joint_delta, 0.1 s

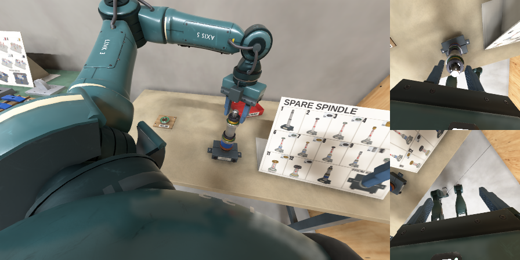R joints 109 44 -89 114 -71 98 -109, 387 -155 274, 0 0 -100, 0 -100 0, 110. L joints 122 49 -114 111 -71 83 60, 420 211 227, 0 0 -100, 6 -100 0, 50. Torso joints 341. Base. Head 46 46. Camera 85 58 510, 48 50 -72, 72 -69 0

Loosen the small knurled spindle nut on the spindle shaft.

R501500500499500501500500 L475507532499489518208500 B500500500
